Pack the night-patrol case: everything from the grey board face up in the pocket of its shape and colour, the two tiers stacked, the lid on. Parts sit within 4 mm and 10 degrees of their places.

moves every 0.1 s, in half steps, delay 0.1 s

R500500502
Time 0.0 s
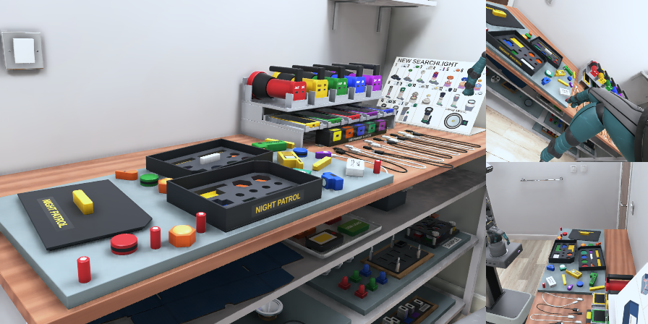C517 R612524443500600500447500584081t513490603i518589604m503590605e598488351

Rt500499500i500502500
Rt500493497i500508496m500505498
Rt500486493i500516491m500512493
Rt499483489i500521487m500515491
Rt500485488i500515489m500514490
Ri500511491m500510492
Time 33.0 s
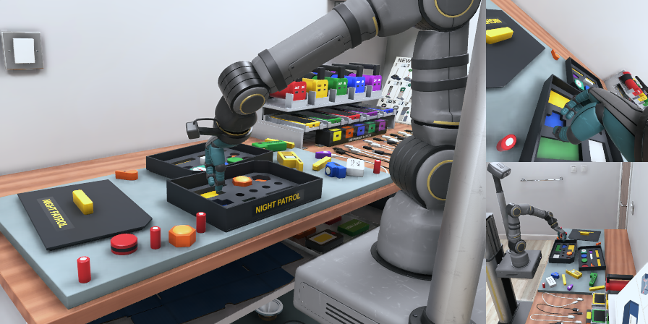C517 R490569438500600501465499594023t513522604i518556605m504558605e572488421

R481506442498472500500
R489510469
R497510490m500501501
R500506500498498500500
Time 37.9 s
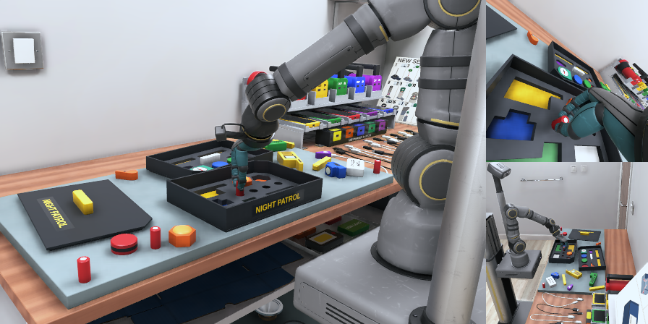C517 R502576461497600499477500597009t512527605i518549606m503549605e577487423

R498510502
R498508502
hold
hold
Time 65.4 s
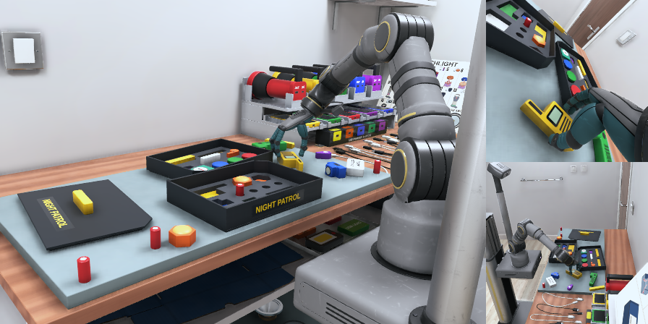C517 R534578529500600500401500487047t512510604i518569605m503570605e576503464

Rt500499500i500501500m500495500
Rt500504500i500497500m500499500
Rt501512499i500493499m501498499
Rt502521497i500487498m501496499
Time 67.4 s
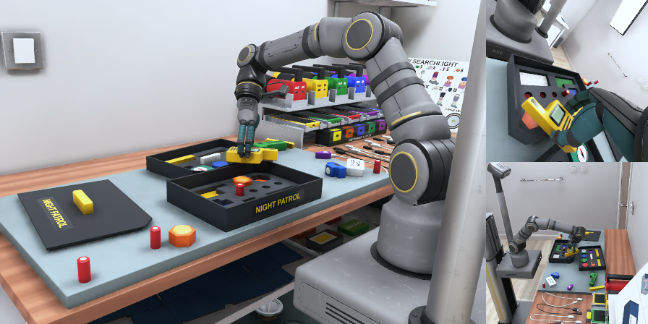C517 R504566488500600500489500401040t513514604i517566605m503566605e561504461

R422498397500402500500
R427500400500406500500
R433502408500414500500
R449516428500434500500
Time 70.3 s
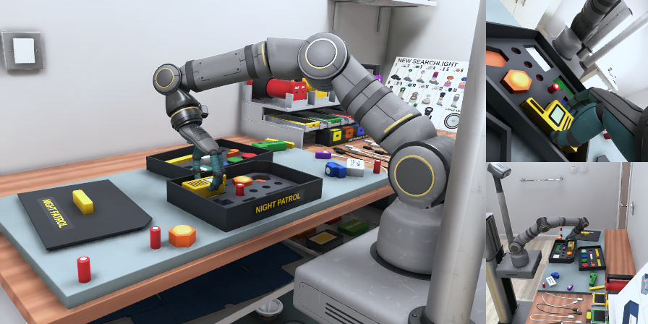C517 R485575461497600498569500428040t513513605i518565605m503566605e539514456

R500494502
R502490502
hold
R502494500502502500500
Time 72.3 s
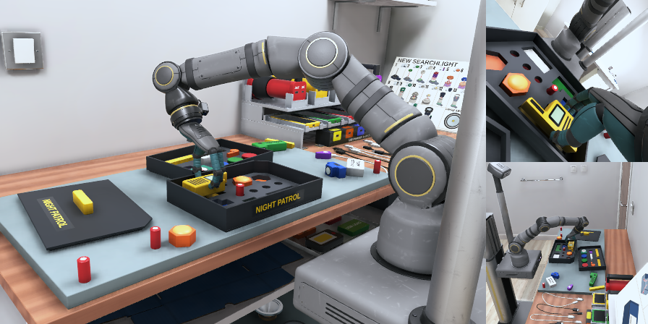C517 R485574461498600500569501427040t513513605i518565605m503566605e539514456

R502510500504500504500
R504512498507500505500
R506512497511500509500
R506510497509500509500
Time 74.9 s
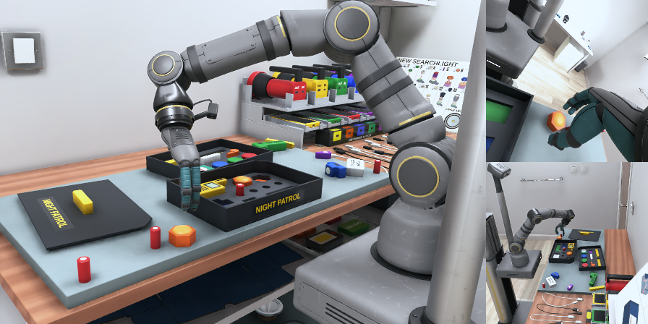C517 R480569419500600502527502404049t513509605i518570606m503570605e546501443

R499512488498506500500
R500506498
R500502502
hold
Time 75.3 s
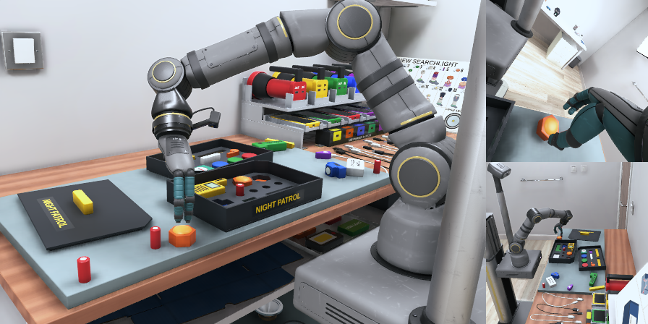C517 R480571414500600500521500402049t513509605i518570606m503570605e546500442

hold
R502512502
R502526502
R502536502
R500534502
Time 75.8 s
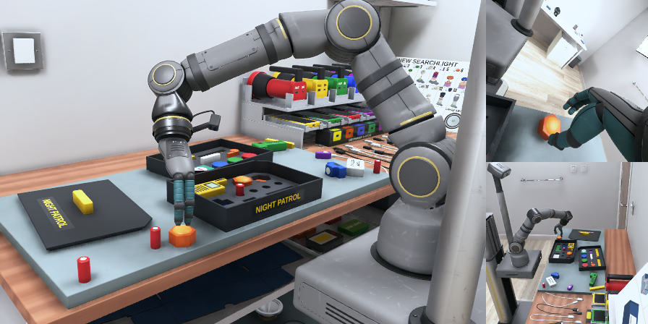C517 R480573414500600500521500402049t513509605i518570606m503570605e545501442

R500530502
R500526502t500502500i500498500m500497500
R500520502500502500500t500504500i500496500m500495500
R500514502i500496500
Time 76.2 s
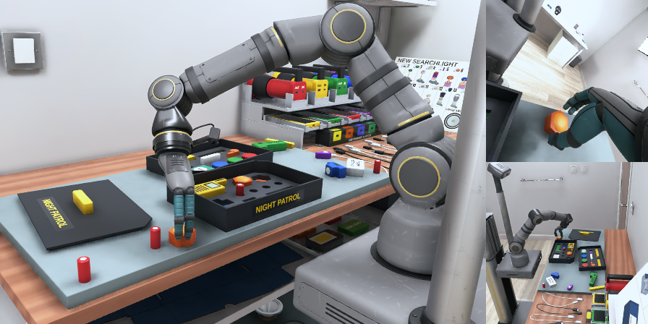C517 R480578414500600500521500402048t513509605i518570606m503570605e544502443

Rt500504500i500495500m500495500
R502502500t500504500i500495500m500495500
R502500500t500504500i500494500m500495500
R502496502t500501500i500494500m500495500
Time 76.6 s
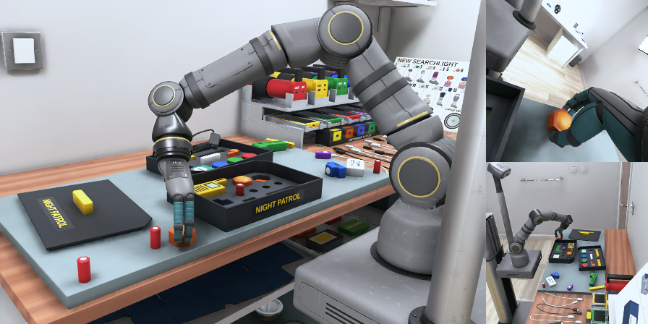C517 R480580414500600500520500402038t513513605i518564606m503564605e543503444

R500484502t500502500i500498500m500499500
R502464504t500508499i500496499m500499500
R507440515498508500500t501515497i500494498m500498499
R517424537498520500500t501516497i500492498m500496499
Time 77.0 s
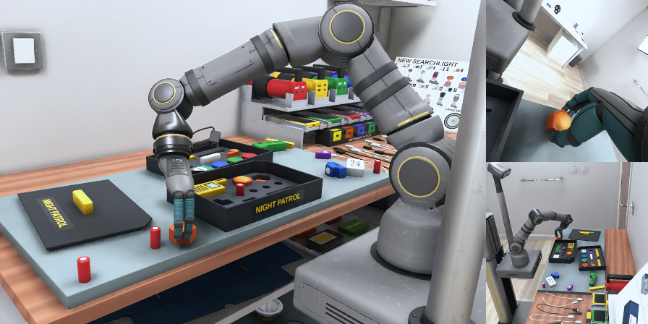C517 R480578414500600500520500402037t513513605i518562606m503562606e544502443

R535434571500542500500t501516497i499490498m501494498
R550456604500562500500t501514497i499489498
R562482631500578500500
R569494646500586500500
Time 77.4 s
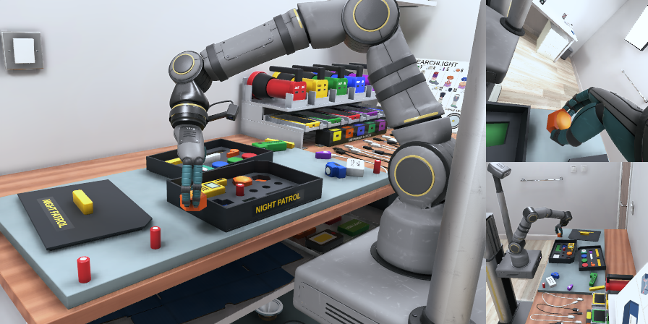C517 R484567424500600500499500400034t513515605i518562605m504562605e555495441

R572498652500590500500
R574500654500592500500
R574500656500594500500
R572500654500592498500
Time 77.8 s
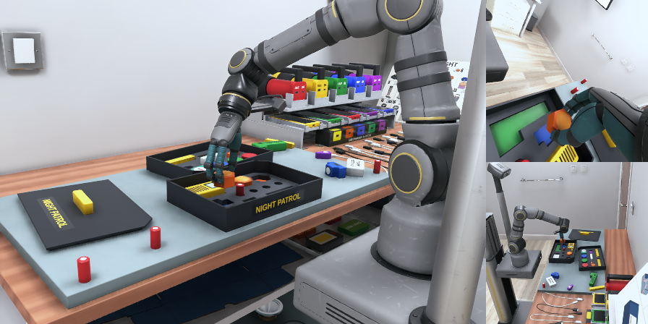C517 R496566450499600500448500414034t513515604i518561605m504562605e568490435

R570498652500590498500
R567502643500584498500
R557516619500570500500
R542534589502554500500
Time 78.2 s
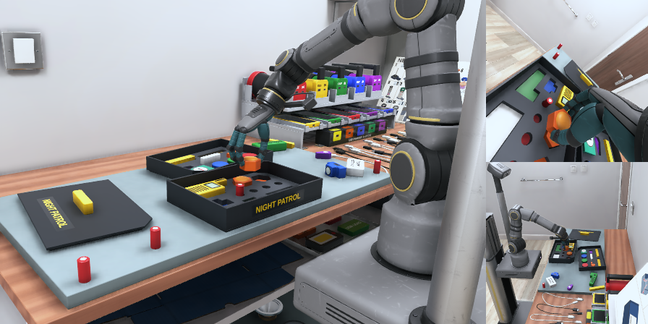C517 R508567476500600500411500454034t513515604i518561605m504562605e573489433

R525546552502532500500
R510546525
R503530508500504500500
R500514502
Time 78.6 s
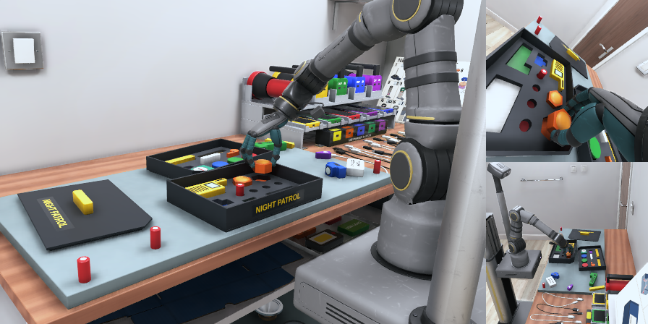C517 R514573488500600500403500477034t513515604i518561605m504562605e573489437

hold
R500500500
hold
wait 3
R498500500
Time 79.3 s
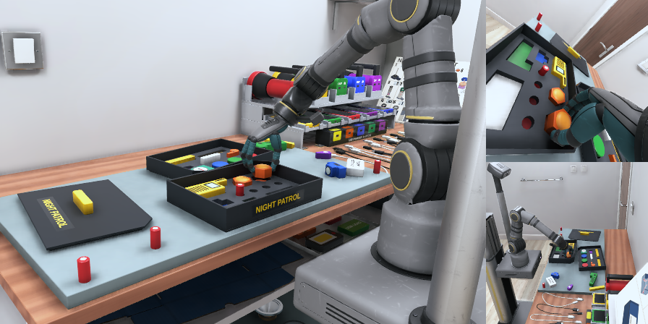C517 R514575488500600500403500477034t513515604i518561605m504562605e573490438

hold
hold
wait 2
R500502502502498500500
R500504500
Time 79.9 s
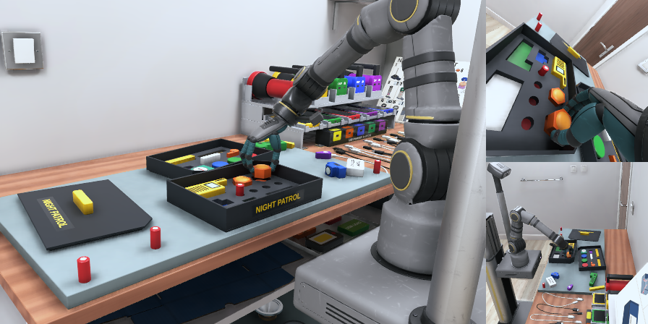C517 R514575488500600500403500477034t513515604i518561605m504562605e573490438

R500508500502496500500
R500510500
R500512502
R500512502
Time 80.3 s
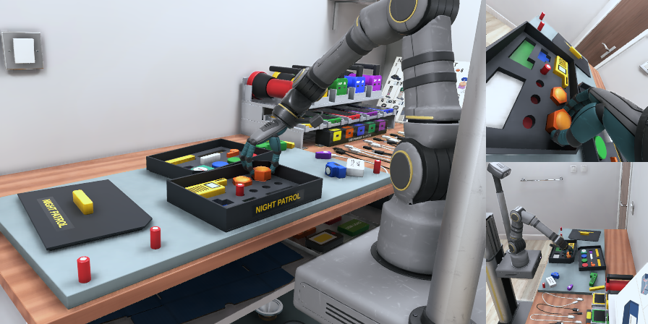C517 R514577488500600501403500476034t513515604i518561605m504562605e573490439

R500512502
R500510500
R500508500
hold
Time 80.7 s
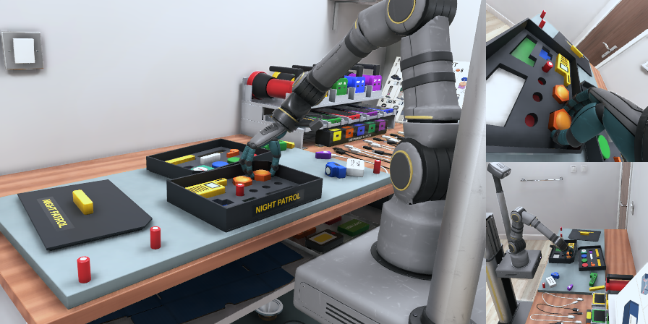C517 R514579488500600501403500475034t513515604i518561605m504562605e573490440

hold
R500500502
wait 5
Rt501511499i500493499m499496499
Rt500503500i500498500m500499500
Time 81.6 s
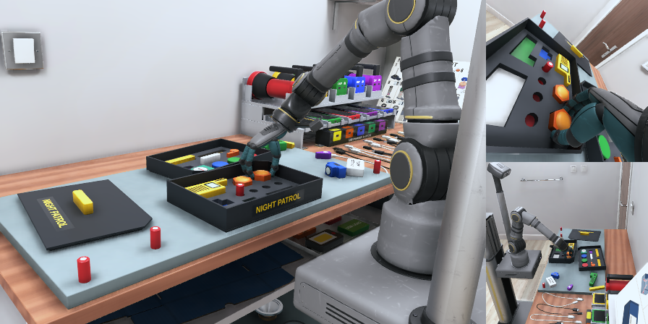C517 R514579488500600501403500475034t513515604i518561605m504562605e573490440

Rt500499500i500501500m500501500
Rt500499500i500502500m501502500
Rt500498500i500502500m500502500
R500498500t500498500i500503500m500503500
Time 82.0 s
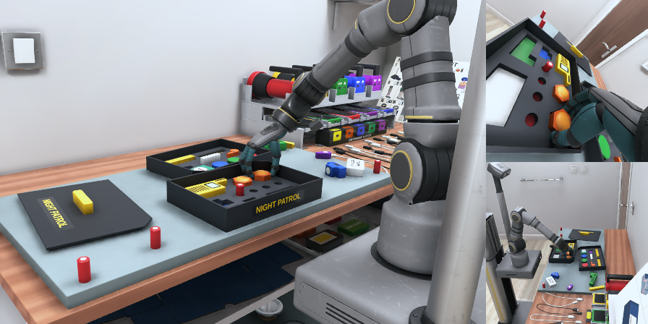C517 R514579488500600501403500476038t513513605i518563605m504563605e573490440

R500484500
R500468502t500504500i500497500m500497500
R507452507500502500500t500506500i500495500m500495500
R517448514500508500500i500495500m500495500
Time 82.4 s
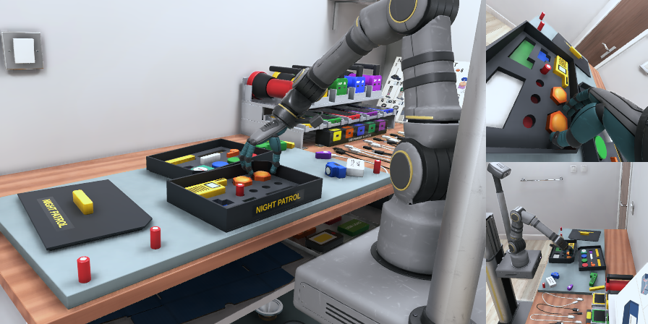C517 R514576488500600501403500476038t513513605i518564605m504564605e573490439

R543460532500520500500t500505500i500496500m500496500
R567478554500532500500t500504499m500499499
R597494576500544500500t500509498i500494499m500497499
R615500590498552500500t500501500i500498500m500499500
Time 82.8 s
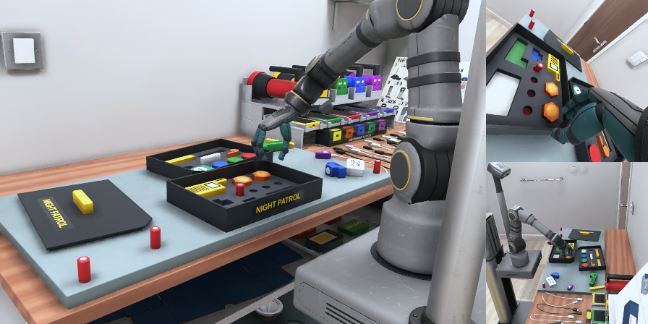C517 R522569494500600501401500488028t513519604i518559605m504559605e575489435

R627500597498556500500t500505499i500496499m500498500
R630500601498558498500t500498501i500502501m500500501
R630500603500560498500i500502500
R628500601500560498500
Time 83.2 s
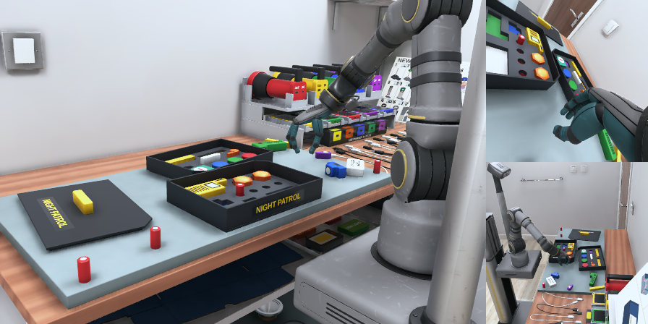C517 R543569511500600500402500522023t513522604i518556605m504558605e578489437

R621500594500556500500
R610500584500550500500i500501500
R584500565500538500500
R556500543502526500500
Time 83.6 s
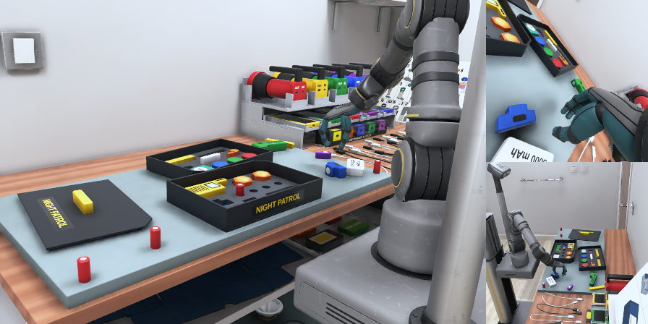C517 R564569527500600499415500552025t513520605i518558605m504558606e581491444

R528500522
R511500509
hold
hold
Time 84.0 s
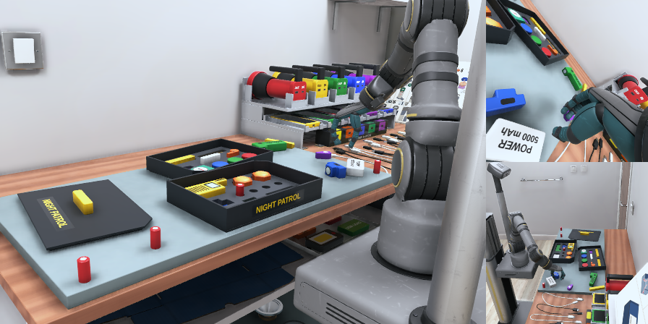C517 R569569531500600500419500559026t513520605i518558605m504558606e582492447

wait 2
B499501500
B494507500
B485518501
B474531501
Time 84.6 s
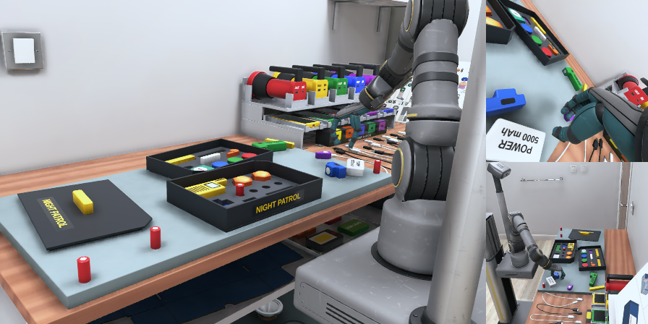C517 R569570530500600500419500559026t513520605i518558605m504558606e582492445

B467540502
B464544502
B466541502
B472533501
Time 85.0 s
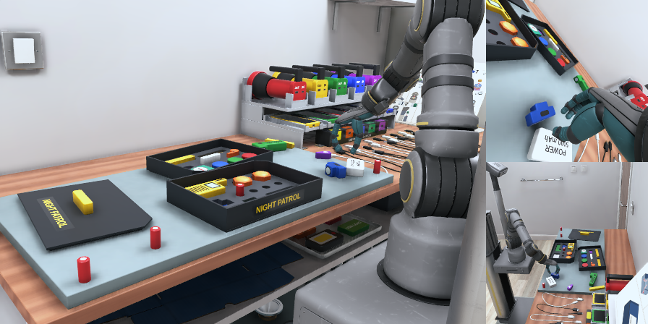C517 R566569511500600500419499558026t513520605i518558605m504558606e579492427

B482521500
hold
hold
hold
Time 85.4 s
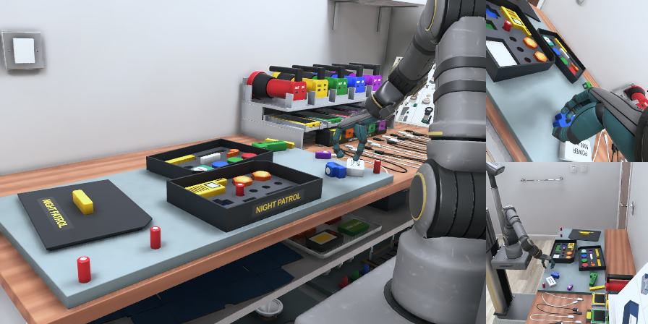C517 R564569498500600501419499558026t513520605i518558605m504558606e578492414

hold
hold
hold
hold
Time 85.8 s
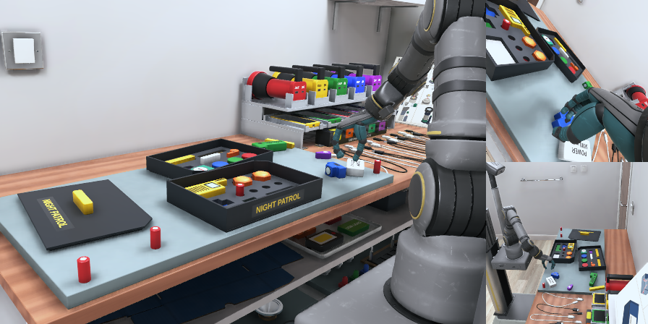C517 R565569499500600500419499558026t513520605i518558605m504558606e578492415

R511500509500506500500
R526500522500512500500
R556500543500526500500
R580500563500536500500
R597500576500544500500
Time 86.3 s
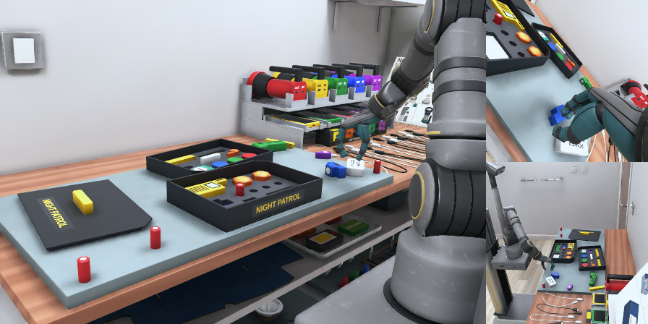C517 R568569502500600500423499563026t513520605i518558605m504558606e578493416

R597500578500546500500
R580504561500538500500
R554508543500526498500
R528508522500514498500
